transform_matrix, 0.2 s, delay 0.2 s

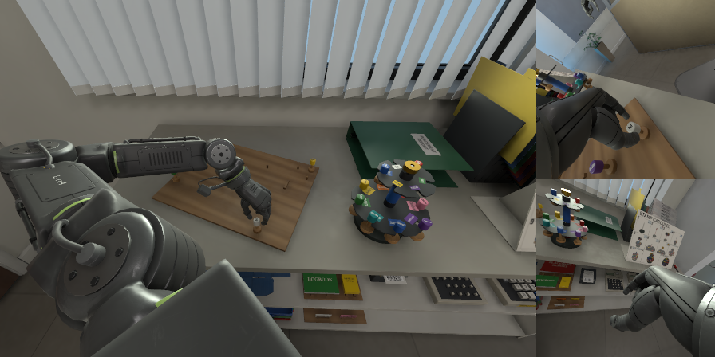R 423 -300 203, -7 26 -96, 97 25 0, 26, tips 13 13 104, 13 66 106, 5 37 62, -8 34 56, -18 33 50. L 304 339 67, 0 0 -100, -39 92 0, 16, tips 13 -19 105, 13 -59 106, 5 -36 62, -8 -34 56, -17 -33 50. Base. Head 49 45. Camera 105 62 554, 46 54 -70, 76 -65 0
right matrix: -0.245 0.967 -0.067 0.423 0.933 0.254 0.256 -0.300 0.265 0.000 -0.964 0.203; gripper: 0.026; thumb: 0.013 0.013 0.104; index: 0.013 0.066 0.106; middle: 0.005 0.037 0.062; ring: -0.008 0.034 0.056; little: -0.018 0.033 0.050
left matrix: -0.921 -0.389 0.000 0.304 -0.389 0.921 -0.002 0.339 0.001 -0.001 -1.000 0.067; gripper: 0.016; thumb: 0.013 -0.019 0.105; index: 0.013 -0.059 0.106; middle: 0.005 -0.036 0.062; ring: -0.008 -0.034 0.056; little: -0.017 -0.033 0.050
base: 0.000 0.000 0.000
head: 0.857 0.780

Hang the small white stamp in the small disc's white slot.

right matrix: -0.245 0.967 -0.067 0.423 0.933 0.254 0.256 -0.300 0.264 0.000 -0.964 0.203; gripper: 0.025; ring: -0.008 0.034 0.055
left matrix: -0.921 -0.390 0.001 0.305 -0.390 0.921 -0.001 0.339 -0.001 -0.002 -1.000 0.058; gripper: 0.005; thumb: 0.012 -0.027 0.105; index: 0.013 -0.050 0.106; middle: 0.005 -0.037 0.061; little: -0.018 -0.033 0.050
head: 0.855 0.780
